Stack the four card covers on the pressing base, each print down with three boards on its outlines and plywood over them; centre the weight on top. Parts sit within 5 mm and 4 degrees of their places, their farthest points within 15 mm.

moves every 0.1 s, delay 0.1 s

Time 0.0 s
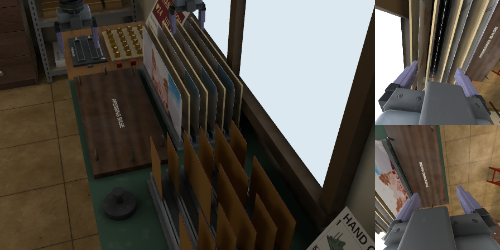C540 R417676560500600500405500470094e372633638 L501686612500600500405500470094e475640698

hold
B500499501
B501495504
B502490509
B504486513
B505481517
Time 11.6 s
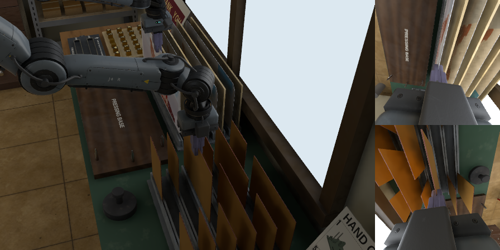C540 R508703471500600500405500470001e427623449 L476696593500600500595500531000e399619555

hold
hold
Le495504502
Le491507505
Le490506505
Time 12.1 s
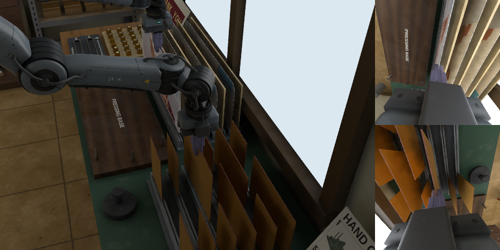C540 R509703470500600500405500470001e427623449 L476696593500600500595500531000e399619556

Le492505505
Le493505505
R500495500 L498498498500500499500
R500487500 L495494495501500497500
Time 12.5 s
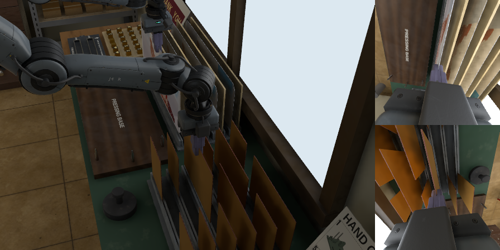C540 R509703470500600500405500470001e427623449 L476696593500600500595500531000e395622558

R500475499 L488489489502500494500
R500462499 L480482483503501490500
R500453500 L473484479504501487500
R500448501 L467492479504500485500
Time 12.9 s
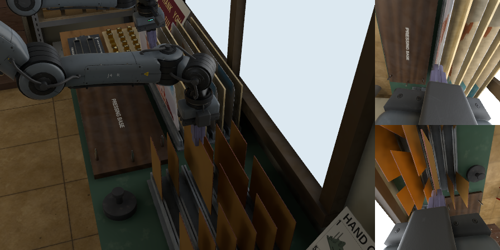C540 R509692470500600500405500470001e425624447 L471690588509600503595490531000e382631553

R501448500 L463502481505500484500e434520467
R500451500 L460509483505500484500e434512461
R496463500500500498500 L460513485505500483500e439504452
R490479499501500495500 L460515486506500483500e441496452
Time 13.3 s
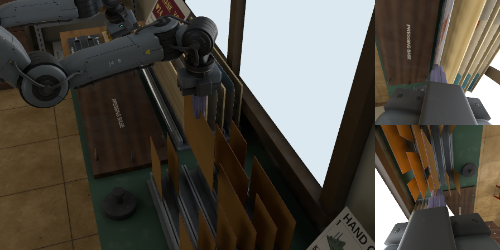C540 R509669471500600500405500470001e429624439 L455690579532594510590466529000e354640538

R480494499503500492500 L459514487506500485500e440492469
R471503500504500487500 L462512487505500485500e442489482
R464507500505500484500 L470509489503500487500e453489490
R460507499505500483500e440525476 L479507491502500491500e466491501
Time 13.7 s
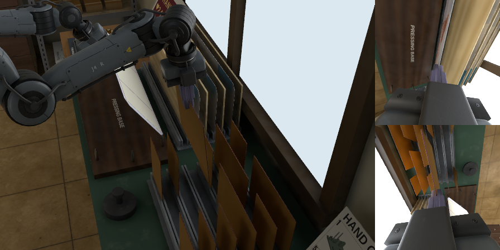C540 R501664471514599504406514470001e420631430 L438696573554582518578443524000e328637523

R462506500506500483500e436519481 L490503496502500495500e479495507
R463505501506500483500e435513487 L496501499e491498505
R469503500504500486500
R479502499503500490500
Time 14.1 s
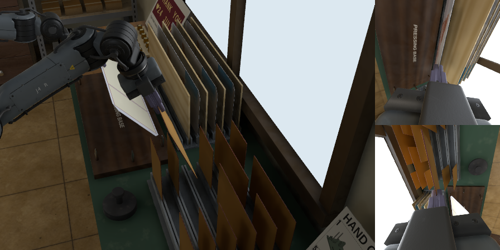C540 R483667470539591513413541472001e392640421 L432698570561577520573436523000e318634523

R489502499502500494500
R495501501
hold
hold
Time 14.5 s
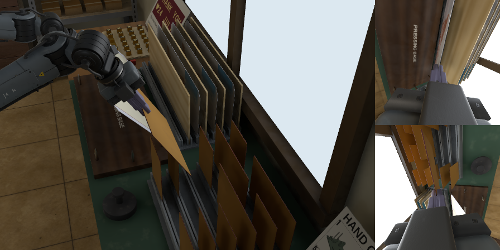C540 R476668470548587515418550473001e378640422 L432698571561577520573436523000e318634524

hold
hold
L499506500500500499500
L498514499500500498500
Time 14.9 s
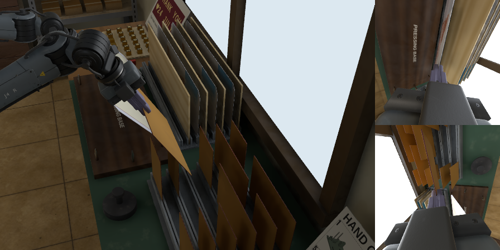C540 R477668470548587515418550473001e378640421 L432698570561577520573436523000e318634524

L497522499501500496500
L497527499502500495500
L497528498501500496500
L499526498501500497500
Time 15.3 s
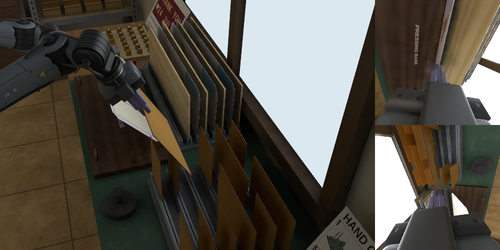C540 R477668470548587515418550473001e378640421 L431707570565573521570432522000e318634524

L501519500501500498500
L502512501500500499530
L502505501
hold
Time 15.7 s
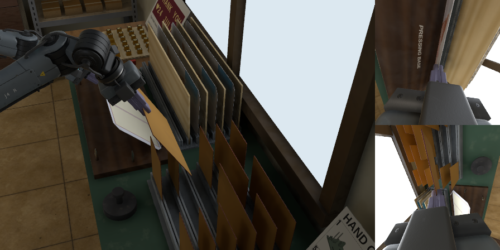C540 R477668470548587515418550473001e378640421 L431716570567571521567429522000e320635525

L500500500
hold
hold
L499501500
